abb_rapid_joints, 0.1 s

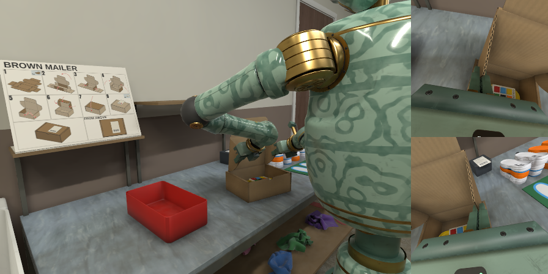R joints 24 21 -57 114 0 -92 91, 489 -89 160, 88 -4 -47, -4 -100 0, 2. L joints 74 29 -106 114 43 -101 137, 495 107 153, 76 5 -64, 8 -100 1, 2. Torso joints 386. Base. Camera -324 652 422, 89 -43 -17, -44 -90 -2
T_ROB_R: MoveAbsJ [24.1,20.7,-56.9,113.7,0.2,-91.5,91.2], vmax, fine, tool0;
T_ROB_R: g_MoveTo 1.8;
T_ROB_L: MoveAbsJ [73.6,29.4,-105.7,113.9,42.7,-101.3,136.7], vmax, fine, tool0;
T_ROB_L: g_MoveTo 2.1;
Set_torso [385.7];
Set_base [0.0,0.0,0.0];

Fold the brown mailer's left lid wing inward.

T_ROB_R: MoveAbsJ [22.7,21.3,-59.5,112.4,-7.9,-88.2,95.7], vmax, fine, tool0;
T_ROB_R: g_MoveTo 0.0;
T_ROB_L: MoveAbsJ [70.1,27.3,-107.1,112.8,37.8,-107.1,143.3], vmax, fine, tool0;
T_ROB_L: g_MoveTo 0.0;
Set_base [-0.1,-0.1,0.0];
